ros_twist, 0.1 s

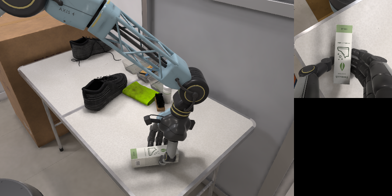R 829 113 43, -29 -6 -95, -20 98 0, 42, tips 0 -34 176, 30 30 178, 0 30 178, -30 30 178. Camera 823 -417 675, -6 80 -60, 100 6 -2

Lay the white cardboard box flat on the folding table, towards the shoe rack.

twist: {linear: {x: 0.001, y: 0.000, z: -0.013}, angular: {x: 0.00, y: 0.00, z: 0.00}}
gripper: {position: 0.027}
thumb: {thumb_x: 0.000, thumb_y: 0.000, thumb_z: 0.000}
index: {index_x: 0.000, index_y: 0.000, index_z: 0.000}
middle: {middle_x: 0.000, middle_y: 0.000, middle_z: 0.000}
ring: {ring_x: 0.000, ring_y: 0.000, ring_z: 0.000}
